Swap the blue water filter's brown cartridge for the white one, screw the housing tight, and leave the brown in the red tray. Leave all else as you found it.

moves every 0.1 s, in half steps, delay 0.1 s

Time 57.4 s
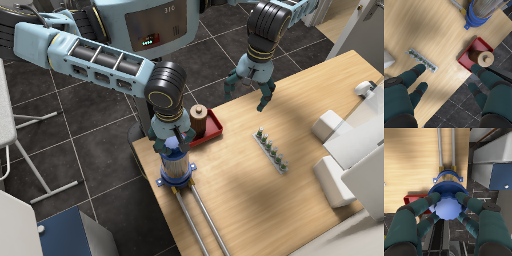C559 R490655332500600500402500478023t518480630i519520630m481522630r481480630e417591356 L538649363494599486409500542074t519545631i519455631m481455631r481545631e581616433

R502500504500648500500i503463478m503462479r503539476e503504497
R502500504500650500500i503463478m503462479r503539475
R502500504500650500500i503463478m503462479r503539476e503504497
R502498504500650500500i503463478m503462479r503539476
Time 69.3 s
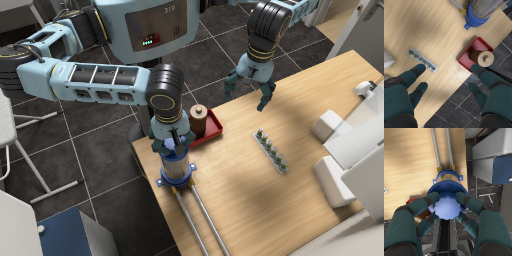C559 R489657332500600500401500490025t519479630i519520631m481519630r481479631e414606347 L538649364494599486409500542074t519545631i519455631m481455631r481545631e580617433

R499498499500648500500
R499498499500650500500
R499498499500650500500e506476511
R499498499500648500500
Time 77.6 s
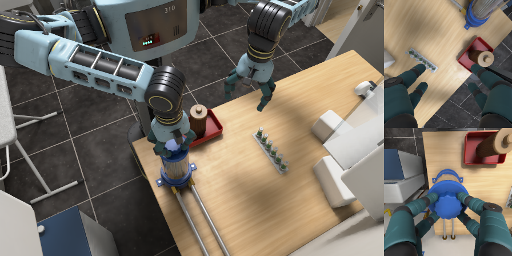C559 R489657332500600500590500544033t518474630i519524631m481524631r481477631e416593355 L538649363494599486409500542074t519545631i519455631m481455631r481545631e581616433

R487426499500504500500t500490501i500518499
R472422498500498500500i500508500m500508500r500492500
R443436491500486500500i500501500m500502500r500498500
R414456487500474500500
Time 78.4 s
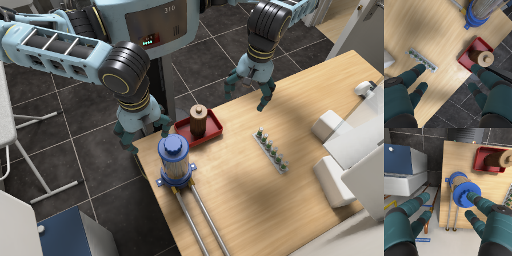C559 R471641328501600500581499558060t518462631i519539631m481539631r481461631e398593358 L538649363494599486409500542074t519545631i519455631m481455631r481545631e581617433

R467498497
hold
R496500502
hold
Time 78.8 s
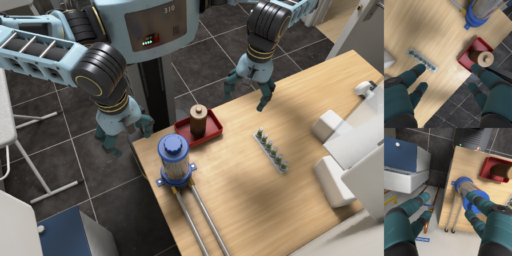C559 R465640326500600500577500564060t518462631i519538631m481539631r481461631e395594358 L538649363494599486409500542074t519545631i519455631m481455631r481545631e581617433

hold
hold
hold
hold
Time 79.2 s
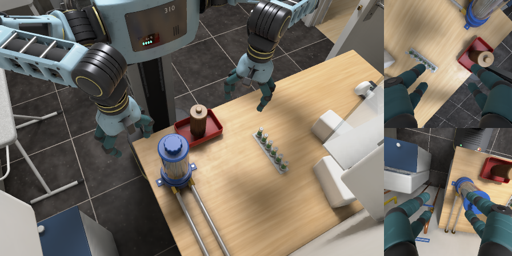C559 R465640326500600500577500564060t518462631i519538631m481539631r481461631e395594358 L538649363494599486409500542074t519545631i519455631m481455631r481545631e581617433

hold
hold
hold
hold
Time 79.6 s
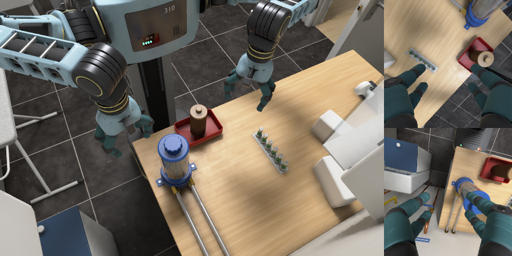C559 R465640326500600500577500564060t518462631i519538631m481539631r481461631e395594358 L538649363494599486409500542074t519545631i519455631m481455631r481545631e581617433

done
